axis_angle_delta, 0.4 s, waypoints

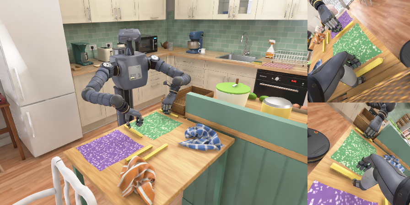R 574 -303 50, 0 1 -100, -5 100 1, 38, tips 15 20 124, 21 73 125, 4 73 125, -13 74 122, -28 76 109. L 519 21 31, -2 13 -99, -16 98 13, 37, tips 15 -21 125, 21 -73 126, 4 -73 125, -13 -73 122, -28 -74 110. Base. Camera 1550 -850 679, -74 54 -40, 59 81 -2

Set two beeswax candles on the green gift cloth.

right position: -0.1 -0.5 -1.4; rotation: -0.12 0.14 0.98 3.0; gripper: 3.8; thumb: 0.0 0.0 0.0; index: 0.0 0.0 0.0; middle: 0.0 0.0 0.0; ring: 0.0 0.0 0.0; little: 0.0 0.0 0.0
left position: 0.1 0.0 -0.3; rotation: -0.99 -0.15 -0.06 1.1; gripper: 3.8; thumb: 0.0 0.0 0.0; index: 0.0 0.0 0.0; middle: 0.0 0.0 0.0; ring: 0.0 0.0 0.0; little: 0.0 -0.1 0.0
